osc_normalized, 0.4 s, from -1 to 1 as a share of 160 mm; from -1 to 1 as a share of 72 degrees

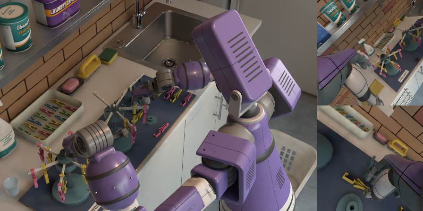R 520 -232 46, 0 0 -100, 100 -4 0, 19, tips 15 30 124, 23 64 125, 6 64 125, -10 41 66. L 329 399 449, 0 0 -100, -92 39 0, 90, tips 15 6 124, 23 -99 125, 6 -99 125, -10 -40 66. Base. Camera -263 1072 1477, 35 -65 -68, -88 -48 1

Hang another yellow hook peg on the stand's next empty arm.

[-0.002, -0.001, -0.094, -0.008, -0.005, -0.001, 0.60, 0.000, 0.000, 0.000, 0.000, 0.000, 0.000, 0.000, 0.000, 0.000, 0.000, 0.000, 0.000, 0.000, 0.000, 0.000, 0.000, 0.000, 0.000, -0.88, 0.000, 0.000, 0.000, 0.000, 0.000, 0.000, 0.000, 0.000, 0.000, 0.000, 0.000, 0.000, 0.000, 0.000, 0.000]
